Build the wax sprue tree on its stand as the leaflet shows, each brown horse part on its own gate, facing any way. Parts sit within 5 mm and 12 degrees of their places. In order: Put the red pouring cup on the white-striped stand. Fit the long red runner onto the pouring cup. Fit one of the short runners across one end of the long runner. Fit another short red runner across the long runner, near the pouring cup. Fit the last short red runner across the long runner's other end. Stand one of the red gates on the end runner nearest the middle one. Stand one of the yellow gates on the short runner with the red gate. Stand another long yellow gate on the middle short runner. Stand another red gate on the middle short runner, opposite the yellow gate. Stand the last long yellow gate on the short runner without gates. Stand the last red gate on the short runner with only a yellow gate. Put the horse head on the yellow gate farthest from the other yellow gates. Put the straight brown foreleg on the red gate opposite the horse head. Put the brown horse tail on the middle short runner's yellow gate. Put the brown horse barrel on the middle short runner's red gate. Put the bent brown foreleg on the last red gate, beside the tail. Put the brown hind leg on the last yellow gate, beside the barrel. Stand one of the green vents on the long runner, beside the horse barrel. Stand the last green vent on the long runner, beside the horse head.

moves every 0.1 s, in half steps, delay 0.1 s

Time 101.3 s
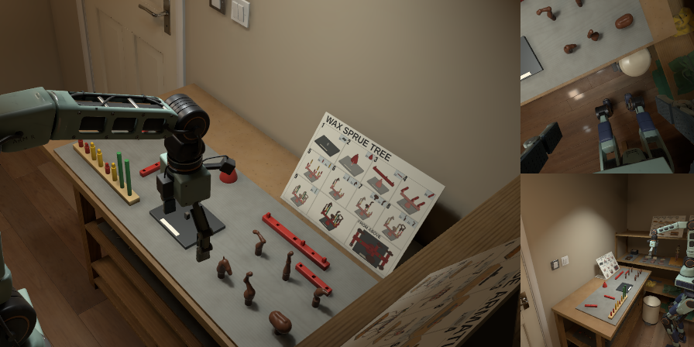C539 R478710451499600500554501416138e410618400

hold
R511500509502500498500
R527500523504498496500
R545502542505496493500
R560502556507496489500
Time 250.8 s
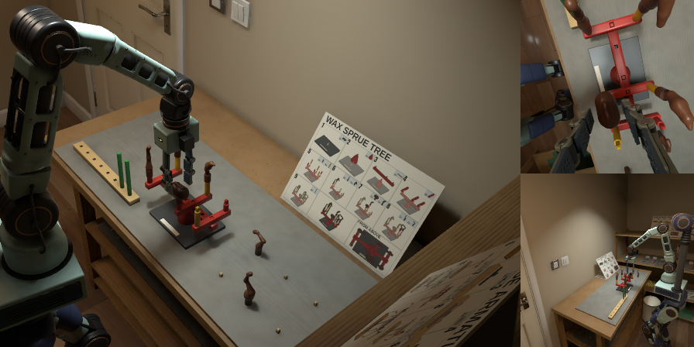C539 R465739530501600500574499568048e413620477

R559476486500500502497
R577514484
R584540481500500500497
R584552481
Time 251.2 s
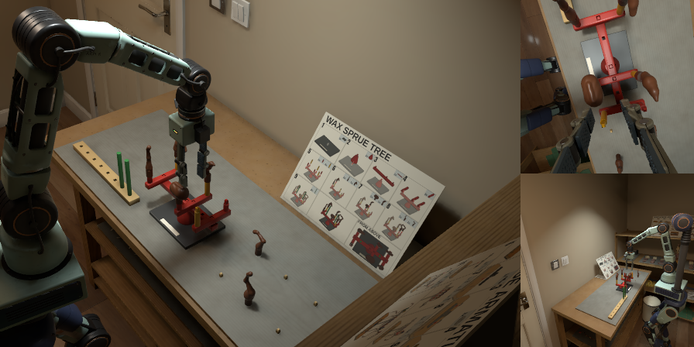C539 R481738527499600500574500568044e422623479

R582554481500502498500
R584552481
R584552481500502498496
R584552481
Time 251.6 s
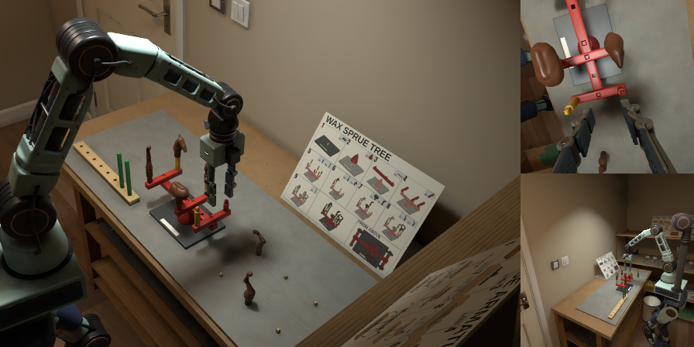C539 R499750522499600500574501567041e438631484

R582550481
R573546484
R561538486
R547528489
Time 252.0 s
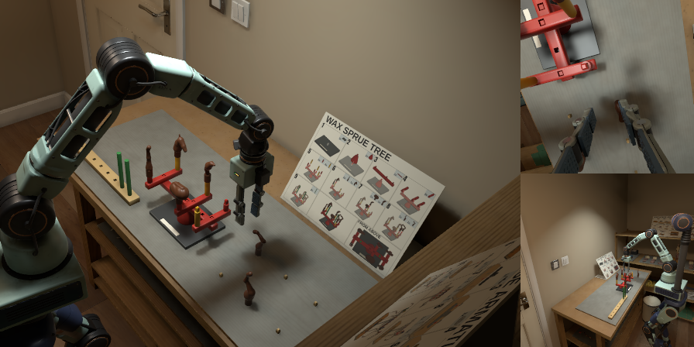C539 R515760519499600500575501567040e451640485

R533520492e521522508
R516512496
R504502502
hold
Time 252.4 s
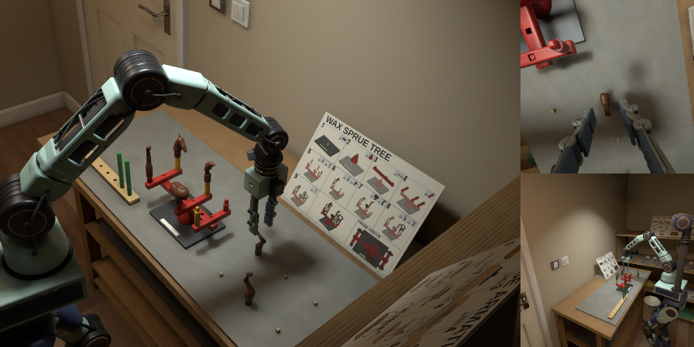C539 R520763518500600500574500567040e454643486

hold
R498520496500502500500
R497542492
R499564494
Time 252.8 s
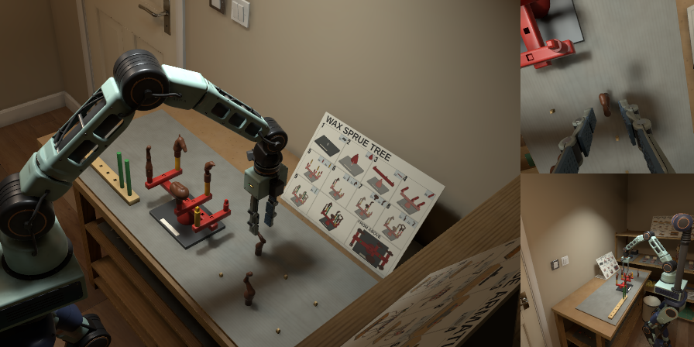C539 R520767517500600500575500566040e456645487

R500574498
R498570500
R500554500
R500540500
